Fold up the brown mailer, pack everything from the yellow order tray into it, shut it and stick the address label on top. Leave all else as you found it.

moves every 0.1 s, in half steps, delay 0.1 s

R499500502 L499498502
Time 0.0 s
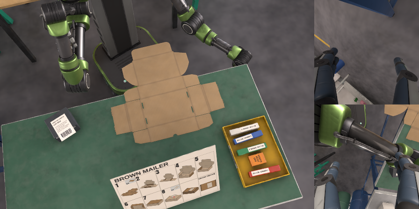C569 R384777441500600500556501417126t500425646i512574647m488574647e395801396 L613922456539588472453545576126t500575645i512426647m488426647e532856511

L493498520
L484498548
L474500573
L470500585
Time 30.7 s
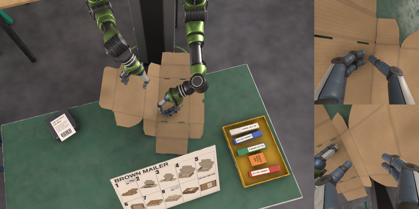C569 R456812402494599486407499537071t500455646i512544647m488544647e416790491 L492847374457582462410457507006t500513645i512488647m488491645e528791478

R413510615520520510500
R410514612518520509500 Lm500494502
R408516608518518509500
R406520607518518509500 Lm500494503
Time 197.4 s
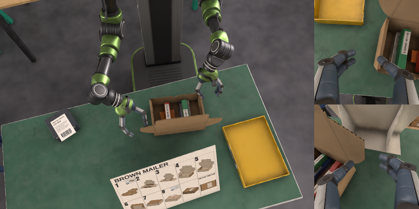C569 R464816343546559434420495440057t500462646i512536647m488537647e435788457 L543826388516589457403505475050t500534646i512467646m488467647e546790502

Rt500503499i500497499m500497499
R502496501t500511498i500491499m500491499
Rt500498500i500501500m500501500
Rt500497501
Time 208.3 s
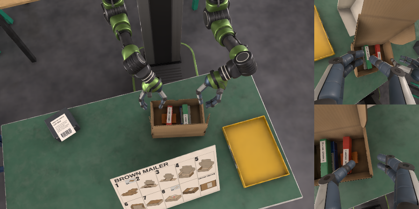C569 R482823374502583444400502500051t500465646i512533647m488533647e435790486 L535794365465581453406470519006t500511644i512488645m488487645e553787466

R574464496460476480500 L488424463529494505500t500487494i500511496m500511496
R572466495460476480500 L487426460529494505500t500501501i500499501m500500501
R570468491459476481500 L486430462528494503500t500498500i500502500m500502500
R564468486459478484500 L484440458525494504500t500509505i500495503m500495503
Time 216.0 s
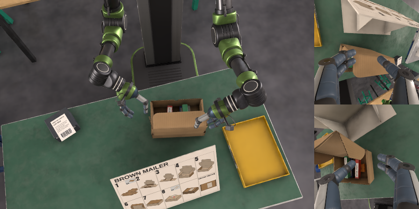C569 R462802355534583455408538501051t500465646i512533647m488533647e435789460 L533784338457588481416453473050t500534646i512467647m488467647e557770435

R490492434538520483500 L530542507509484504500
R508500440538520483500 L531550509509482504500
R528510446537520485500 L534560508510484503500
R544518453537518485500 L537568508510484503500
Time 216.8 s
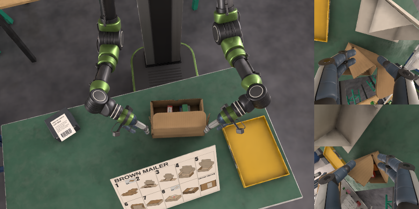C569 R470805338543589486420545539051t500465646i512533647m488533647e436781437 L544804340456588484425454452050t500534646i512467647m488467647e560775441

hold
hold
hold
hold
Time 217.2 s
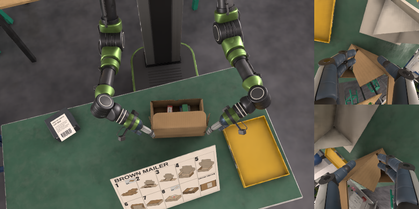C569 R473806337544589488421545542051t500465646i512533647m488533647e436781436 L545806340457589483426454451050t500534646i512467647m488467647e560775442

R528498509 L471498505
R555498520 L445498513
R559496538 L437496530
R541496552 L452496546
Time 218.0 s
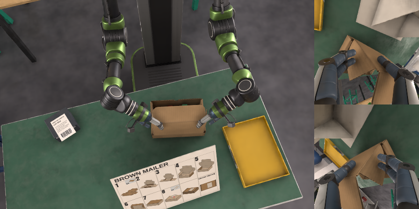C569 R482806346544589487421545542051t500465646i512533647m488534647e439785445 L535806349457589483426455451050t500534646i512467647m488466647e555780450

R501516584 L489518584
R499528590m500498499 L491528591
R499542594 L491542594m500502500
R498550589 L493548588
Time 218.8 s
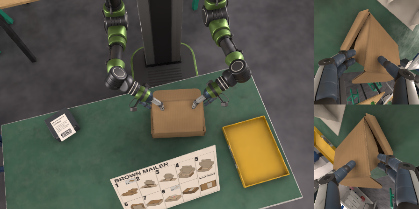C569 R483815370544589487421545542051t500465646i512533647m488533646e438790469 L532815373457589483426454451051t500535646i512467647m488466647e551789474

Rm500499500 Lt500498499
hold
R496484512498500503500
R491458528492502511500 L500500503m500502499
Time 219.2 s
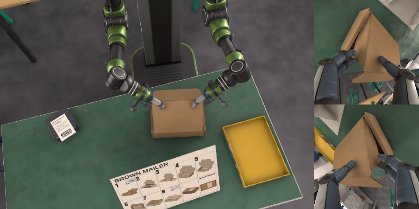C569 R483815370544589488421545542051t500465646i512533647m488533646e438790470 L532815373457589483426454451050t500534645i512467647m488467647e551789474

R490448556483508519500t500502500 L502502504t500499500
R496460585476516522500t500501500 L505502506
R504490601477518523500m500501500 L508502509
R512520597487516523500t500499500 L514504508t500498500m500501500
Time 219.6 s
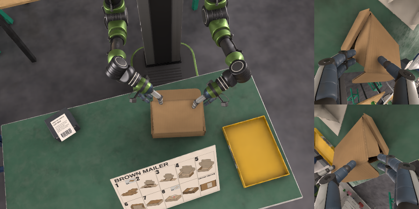C569 R481809377536591479419542542049t500467646i512533647m488532646e437791478 L533815373457589483426454451051t500535645i512467647m488468646e551789474

R519542575499510522500 L517504508t500497500
R524558544502506517500 L518506506m500500501
R528562513504502511500 L517508508t500496500m500499500
R527562491 L514510508m500499500
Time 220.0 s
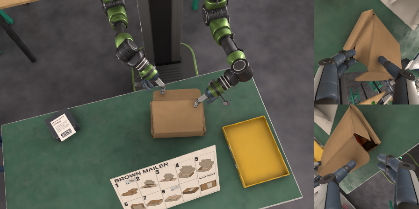C569 R484815390522594473418533546050t500466646i512533647m488533646e432789494 L535816374457589483426454451049t500534645i512467647m488468647e551789474

R525556481 L512510511t500499500m500499500
R517548481 L508512513t500501500
R511546488 L504520518
R504548501 L502536524t500501500
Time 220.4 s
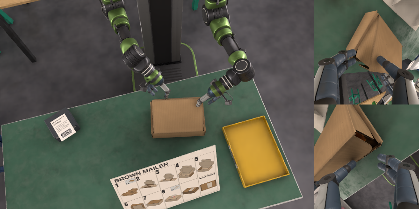C569 R487823388521594474417531546049t500467645i512533647m488533646e433790491 L537817375457589483426454451049t500533645i512467647m488467646e551789475

R502542507t500498500 L499538524
R501526508 L498528519
Rt500497500
hold
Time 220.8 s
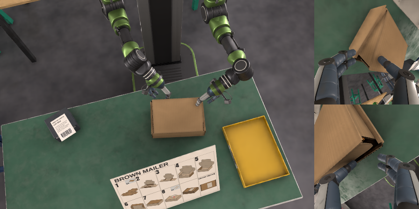C569 R488831388521594474417531546049t500467645i512533647m488533646e432789492 L537823378457588483426454451051t500535645i512467647m488467646e551790479

hold
Rt500496501
R497496500 L499504504t500498500
R488482503498494499500 L498522509
R478468506497486498500t500496501 L498540516
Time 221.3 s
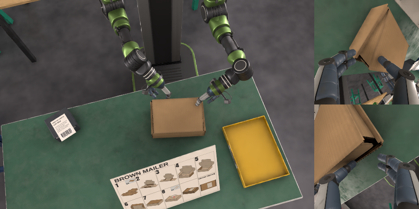C569 R488831389521594474417531546050t500466646i512533647m488533646e432789492 L537823379457588483426454451051t500535645i512467647m488467646e550790480

R470460503495480496500 L497552518t500497500
R471462495496480495500 L498552516
R476472489496482495500t500500499 L498544509500500500500
R481482488496486495500t500502499 L500536507
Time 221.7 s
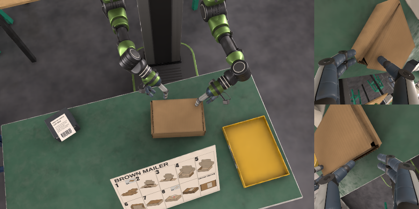C569 R484825389526593475413534537053t500463646i512533647m488533646e434789492 L537831381456588483426454451050t500534645i512467647m488467646e550790482

L499524504
R494496498t500502500
hold
hold
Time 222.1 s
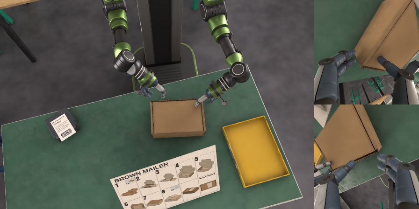C569 R482823387529592475412536532051t500465645i512533647m488533646e435790491 L537835381456588483426454451050t500534645i512467647m488467646e550790482

hold
R494468501 L506468502
R489434502 L510436503
R484406501 L516406502
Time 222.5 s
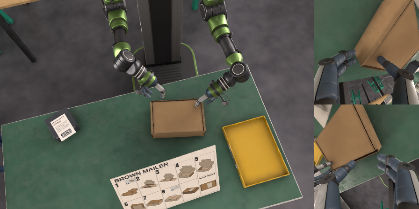C569 R482820387529592475412536532050t500466646i512533647m488533646e435790490 L538831381456588483426454451049t500533645i512467647m488467646e550790482

R483404502 L516404502t500501500
R488430503 L513428502
R493462502
Lt500501500
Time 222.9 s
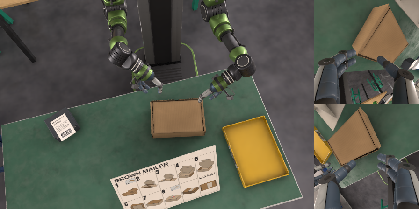C569 R479807387529592475413536532050t500466646i512533647m488533646e436790488 L540819382457588483426454451049t500533645i512467647m488467646e550790481

R499496502
hold
hold
B501498501
B502491502
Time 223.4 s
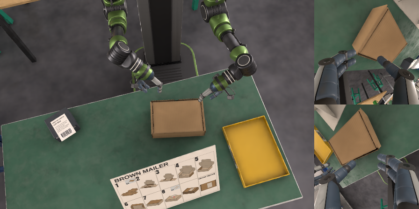C569 R479807387529592475412536532050t500466646i512533647m488533646e436790487 L540819382456588483426454451050t500534645i512467647m488467646e550790481

B505480504
B508468506
B510458509
B512450511
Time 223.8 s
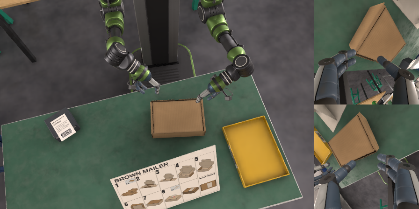C569 R473807384528593475412536531050t500466646i512533647m488533646e425790482 L533819379456588483427454450050t500534645i512467647m488467646e540790477

B514443512
B516438513
B517434514
B518432515
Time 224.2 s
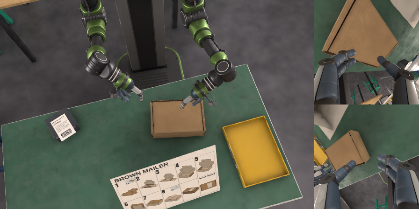C569 R454807374530592476411536528050t500466646i512533647m488533646e402790470 L514819371457588481429454447050t500534645i512467647m488467646e517790470

B518431514
B517432514
B516435514
B515441513
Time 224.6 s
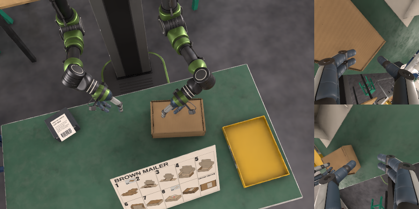C569 R432807361531592478410536524050t500466646i512533647m488533646e377790456 L493819361458588480431454444050t500534645i512467647m488467646e492790460

B513447511
R505498504500500500500 B511455509
B509464508
B507475505
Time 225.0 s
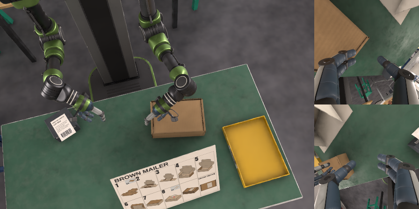C569 R416807352532592479409536522050t500466646i512533647m488533646e360790445 L477819354459589478432454442050t500534645i512467647m488467646e474790453

B503486503
R505498504
hold
hold
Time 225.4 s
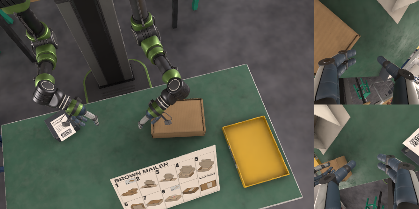C569 R412807349532592479409536521050t500466646i512533647m488533646e357790443 L473819352459589478433454442050t500534645i512467647m488467646e471790452

hold
hold
hold
hold
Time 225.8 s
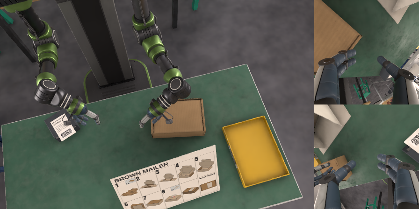C569 R413807350532592479409536521050t500466646i512533647m488533646e357790443 L474819352459588478433454442050t500534645i512467647m488467646e471790452

hold
hold
R492490501495496504500t500508500i500492500m500493500 L496506495490508490500t500495500i500505500m500505500
R481482495490494507500t500512500i500488500m500489500 L492512487481516478500
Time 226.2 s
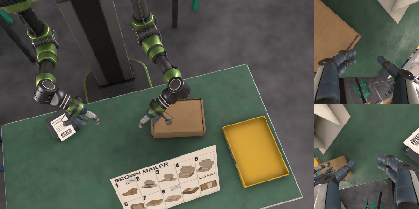C569 R413807350532592479409536521050t500466646i512533647m488533646e357790443 L474819352459588478433454442050t500534645i512467647m488467646e471790452

R472476494486490509500t500512500i500488500m500489500 L489518479473522469500t500495500i500505500m500505500
R470474493483490509500t500511500i500488500m500489500 L487516478471524465500t500495500i500505500m500505500
R471474495483490509500t500505500i500495500m500494500 L487514478471526465500t500498500i500501500m500501500
R471474495483490509500t500504500i500495500m500496500 L486512479470526467500t500494499i500505499m500505499
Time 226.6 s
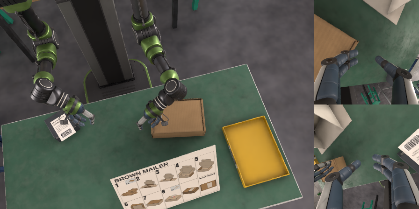C569 R409804348529592474407533515025t500479646i512520647m488522646e357790443 L472821349469590471422458454038t500528645i512473647m488473646e471790452

R472474494484490511500t500501500i500499500m500501500 L484510478471528468500t500498500i500502500m500503500
R472474494484490511500t500506498i500495499m500497499 L483508479471528468500t500494498i500505499m500505499
R470474493483490512500t500501500i500499500m500497500 L481506478471528468500t500500501i500501500m500500501
R470474493483490512500t500504499i500497499m500497500 L479504479471528468500t500501501
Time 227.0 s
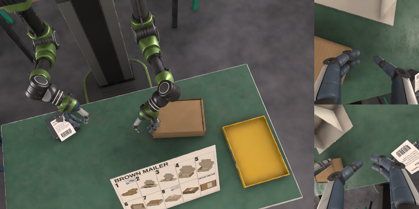C569 R404799347525591466404528505015t500485645i512515646m488518646e358790443 L470823344482589458408470476029t500523644i512477646m488477646e469790453

R469474494483490512500t500508497i500493497m500494498 L477502480470530470500i500499501
R472474494484488511500t500499500i500501500m500499500 L476500479470530470500t500501500
R471474495483488509500m500500501 L475498481470530470500
R472474494483490509500i500504502 L472498481472530471500
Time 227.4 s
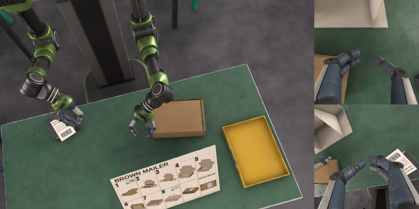C569 R400795345522589460403523498006t500489643i512511645m488514645e358790443 L467824341488585448402482493031t500525646i512476647m488476647e469790454

R471476495483490509500t500497501 L471496483472532471500
R471476495484490511500 L469494484471532473500
R471474495484490511500 L468494486471532473500
R472474494484490511500 L464492488471532473500
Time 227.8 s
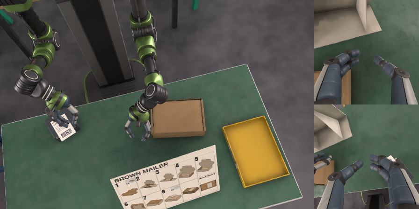C569 R394791344520585452402516489015t500484645i512516647m488515647e359790443 L462823337492576435401502515032t500525645i512476647m488476647e468790455

R472474494483490512500 L461492488471534473500
R472474494483490512500 L460492490472534474500
R470474493484490511500 L459492491472534474500
R470474493483490509500 L456490494472534474500
